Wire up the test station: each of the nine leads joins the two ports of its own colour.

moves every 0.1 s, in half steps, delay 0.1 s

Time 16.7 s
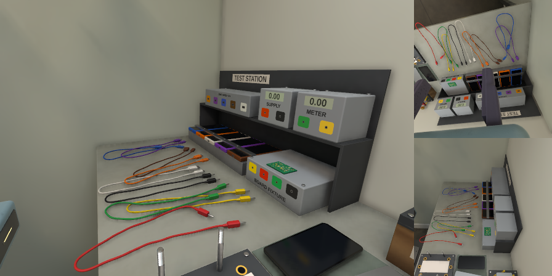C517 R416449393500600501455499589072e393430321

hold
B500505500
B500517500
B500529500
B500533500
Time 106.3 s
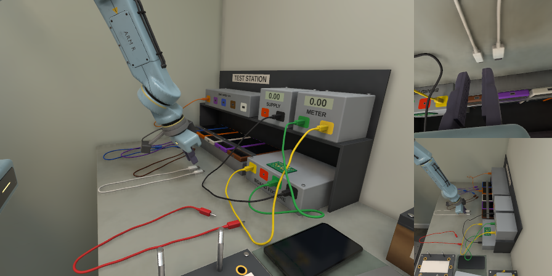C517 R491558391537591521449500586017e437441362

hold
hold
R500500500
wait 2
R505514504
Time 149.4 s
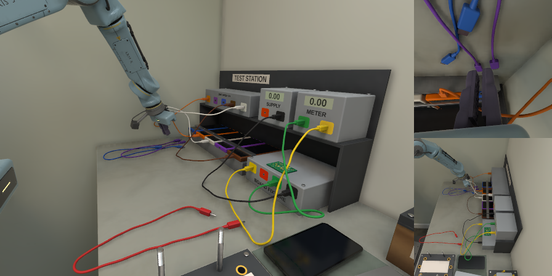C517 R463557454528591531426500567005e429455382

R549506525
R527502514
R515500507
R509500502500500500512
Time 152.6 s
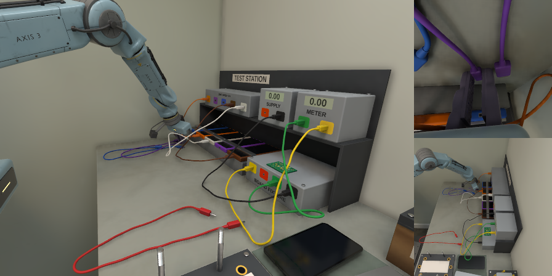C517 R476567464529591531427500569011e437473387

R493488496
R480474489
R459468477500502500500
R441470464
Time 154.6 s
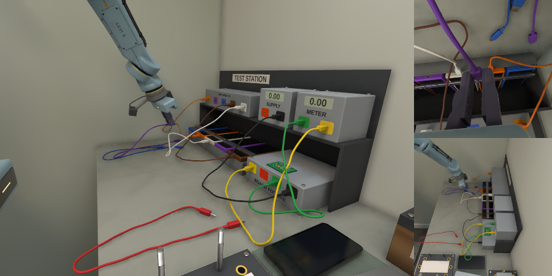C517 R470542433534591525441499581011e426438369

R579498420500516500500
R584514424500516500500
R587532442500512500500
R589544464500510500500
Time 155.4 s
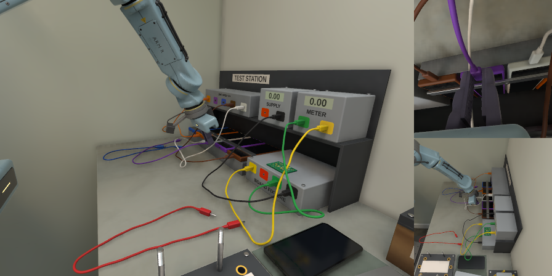C517 R504551413537591519455499589011e446448360

R500520500
R499510502
R499504502
hold
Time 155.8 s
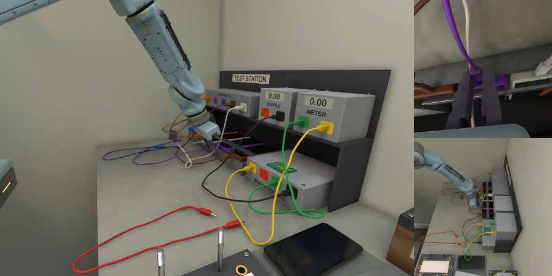C517 R505557414537591519455499589011e448453363

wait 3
R503498500
R506496499
R507496498
R506498499
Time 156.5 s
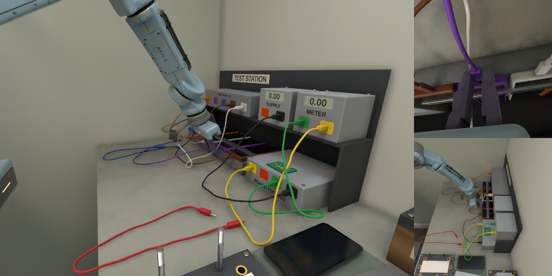C517 R506557414537591519455499589011e448453362

R507500504
R509500505
R509500505
R512498505
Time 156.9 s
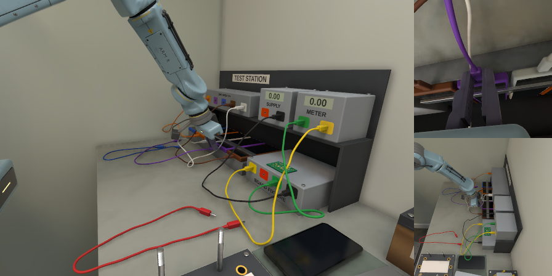C517 R507557415537591519455499589011e449454362

R512498505
R512498507
R514500509
R512500507
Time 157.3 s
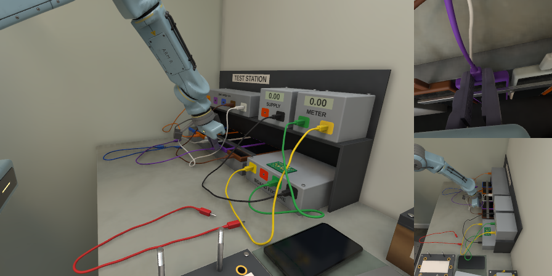C517 R509557415536591519456499590011e450455361

hold
hold
R505500504e501498498
R500500500e496494499
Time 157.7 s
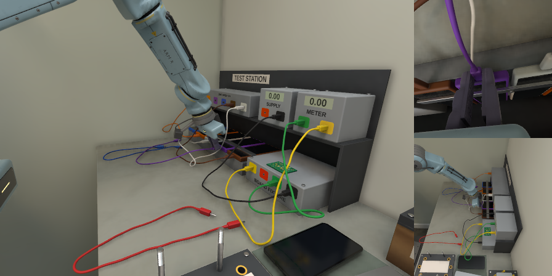C517 R509556415536592518456500590011e451455361

R498498499e494494501
Re497498500
hold
hold
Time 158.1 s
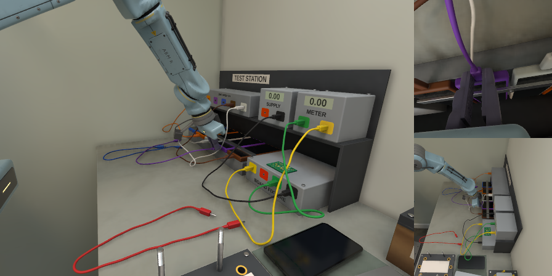C517 R509557415537591519455499589011e450455361

R498498499498500499510
R498498499498500499508
R497498500500500500500
R498500499
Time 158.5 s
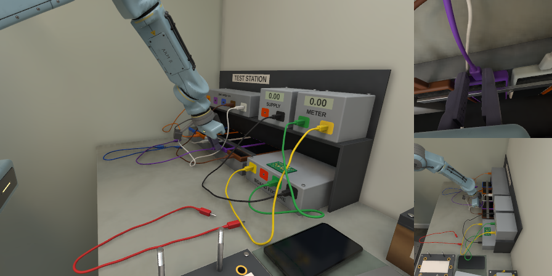C517 R509556415537591519455500589018e450455362

hold
R499500502
R495496503
R487480500
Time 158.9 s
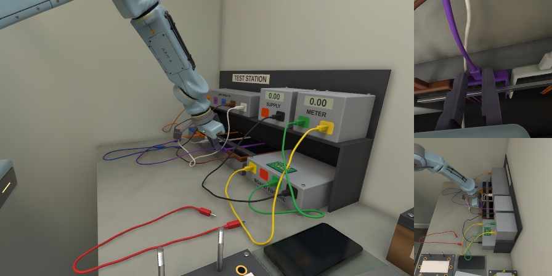C517 R509556416537591519455500589019e450454361

R475462492
R446452484
R418456479
R402464484
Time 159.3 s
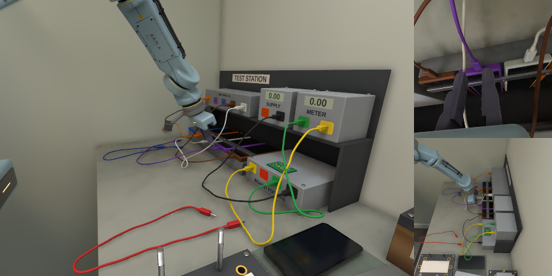C517 R500548413537591519455500589019e444447360

R399476494500496500488
R406496529500490500500
R424514564500486500500e463504542
R442528589499482502500
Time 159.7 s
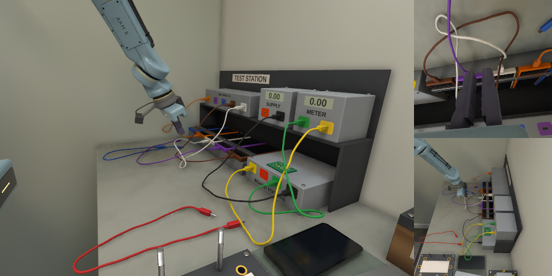C517 R481544414537591521452499588008e429436364

R454532597500480500500
R459534601500480500500
R460534602500480500500
R461534600500480500500
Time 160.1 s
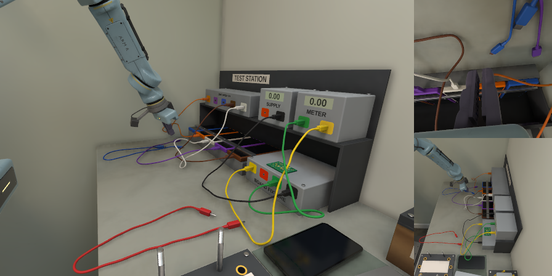C517 R470551434533591525440500580005e426444375

R464532600501480498500
R482528597501482498500
R501522587500486500500
R516514562500490500500
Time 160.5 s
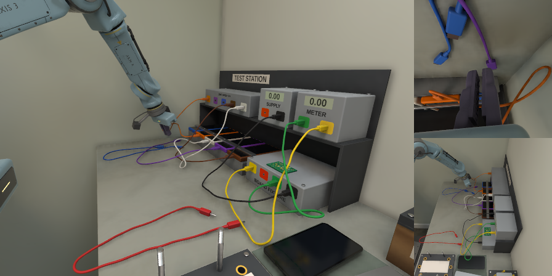C517 R463558459530591530428500570005e427457385

R519506537
R514500517503498500500
R506500508502498501514
R503500503
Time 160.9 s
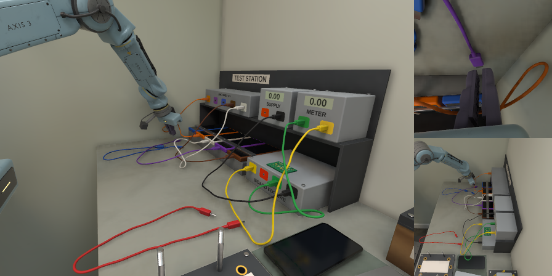C517 R466559466528591531426500567005e431465387

hold
hold
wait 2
R503512505501502498500
R507526511500504497503
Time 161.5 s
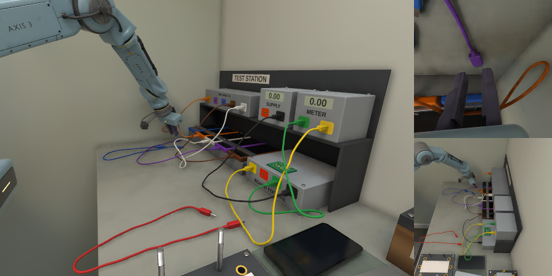C517 R467560466528591531426500567019e432466387

R507530511
R508526509
R508520506
R506516505
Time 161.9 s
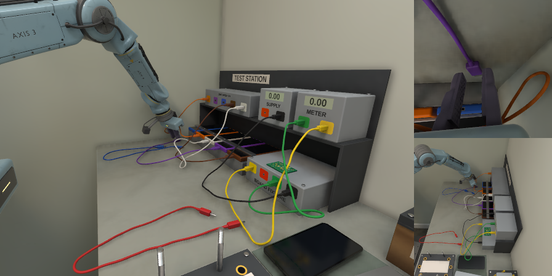C517 R468564468529591531427501568022e432471390

R503510503
hold
hold
R500500500500500500478
hold
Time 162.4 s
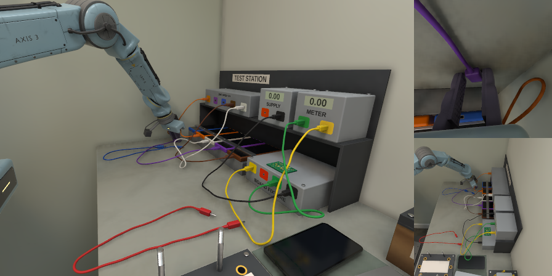C517 R469567469529590531427501568022e432474391

hold
hold
hold
hold
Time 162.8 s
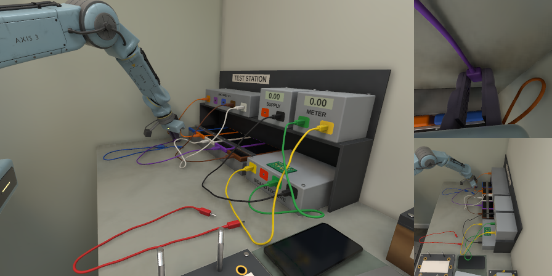C517 R469567469529590531427501568016e432474391

hold
hold
R491486495
R482472488
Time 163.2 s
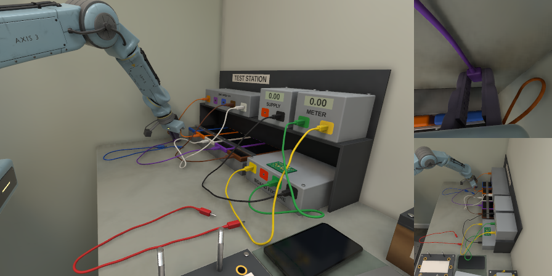C517 R469567469529590531427501568015e432474391

R471464469500504500500
R465468451499506502500e477434478
R468474453499504502500e478444479
R478482467500504500500e483462486
